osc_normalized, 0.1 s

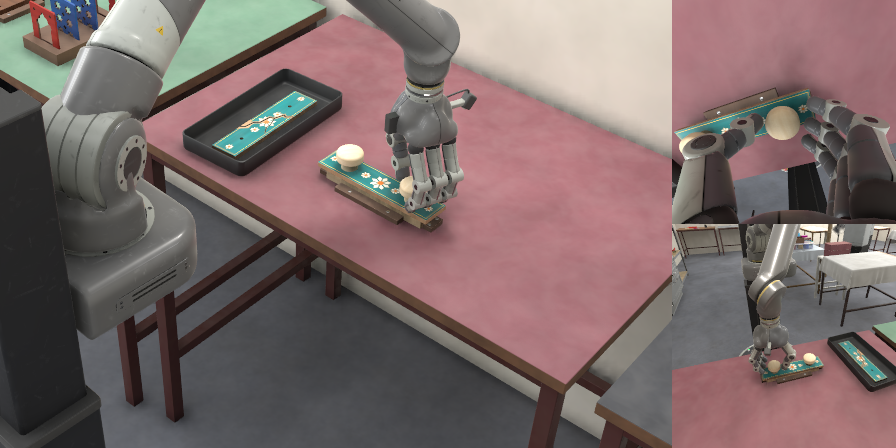R 647 -57 868, 0 0 -100, -32 -95 0, 55, tips 0 -41 176, 30 38 178, 0 38 178, -30 38 178. Base. Camera -556 -960 1988, 58 52 -63, 69 -73 3

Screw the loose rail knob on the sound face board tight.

[-0.002, 0.002, 0.000, -0.005, 0.000, 0.344, 0.27, 0.000, 0.000, 0.000, 0.000, 0.000, 0.000, 0.000, 0.000, 0.000, 0.000, 0.000, 0.000, 0.000, 0.000, 0.000]
